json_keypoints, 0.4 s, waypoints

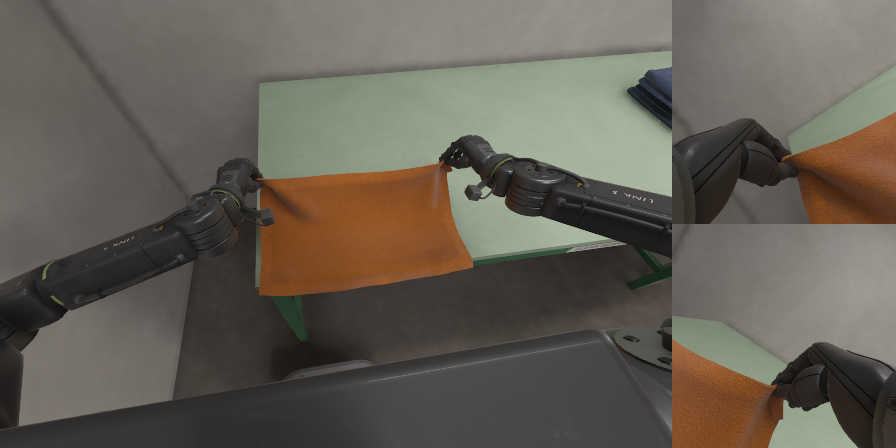R 526 -324 941, 52 21 -83, 85 -1 53, 0, tips 14 39 104, 19 44 106, 4 41 105, -11 38 102, -23 40 92. L 528 96 941, 51 -21 -83, -85 1 -53, 0, tips 15 -33 105, 18 -42 106, 4 -42 106, -11 -38 102, -23 -40 92. Base. Head -9 57. Camera 123 -11 1369, 53 -8 -84, -15 -99 0
{"right": {"points": [463.9, -348.5, 1040.4, 517.4, -323.8, 935.4, 534.4, -323.9, 945.9], "thumb": [14.0, 38.9, 103.8], "index": [19.2, 44.1, 106.1], "middle": [3.9, 41.1, 105.1], "ring": [-10.8, 38.3, 102.3], "little": [-23.5, 39.7, 91.8]}, "left": {"points": [466.1, 121.8, 1040.8, 519.2, 96.5, 935.7, 536.2, 96.4, 946.2], "thumb": [14.9, -33.0, 105.3], "index": [18.1, -42.4, 105.6], "middle": [3.8, -42.5, 106.0], "ring": [-10.5, -37.9, 102.2], "little": [-23.4, -40.1, 91.9]}, "base": [0.0, 0.0, 0.000], "head": [-0.150, 0.998]}

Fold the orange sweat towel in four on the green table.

{"right": {"points": [467.7, -349.2, 1034.0, 520.8, -324.4, 928.8, 537.9, -324.5, 939.3], "thumb": [18.2, 73.2, 79.6], "index": [14.7, 19.4, 92.6], "middle": [4.2, 30.2, 99.0], "ring": [-10.8, 38.2, 102.3], "little": [-23.4, 40.4, 91.8]}, "left": {"points": [469.9, 121.7, 1034.6, 522.5, 96.5, 929.3, 539.6, 96.4, 939.7], "thumb": [19.1, -74.0, 79.0], "index": [14.7, -19.2, 92.8], "middle": [4.3, -29.0, 98.4], "ring": [-10.5, -37.8, 102.2], "little": [-23.4, -40.8, 91.9]}, "base": [0.1, 0.0, 0.000], "head": [-0.148, 0.996]}
